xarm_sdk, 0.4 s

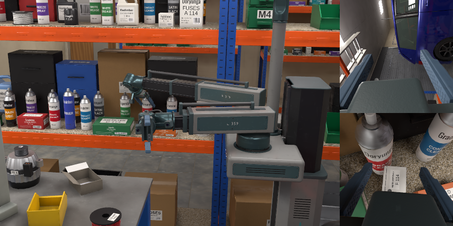R 608 -588 156, -29 -61 -73, -91 42 1, 80. L 417 480 356, -19 98 10, -2 10 -99, 80. Camera 204 1689 817, 11 -95 -30, -99 -12 1
right.set_servo_cartesian([607.6, -588.1, 155.9, 179.1, -42.8, -114.0])
right.set_gripper_position(845)
left.set_servo_cartesian([417.5, 480.1, 355.8, -84.0, 0.3, 10.9])
left.set_gripper_position(850)

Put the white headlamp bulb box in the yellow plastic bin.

right.set_servo_cartesian([603.5, -593.7, 155.2, 179.1, -43.0, -113.9])
right.set_gripper_position(850)
left.set_servo_cartesian([417.5, 480.1, 355.6, -83.9, 0.3, 10.9])
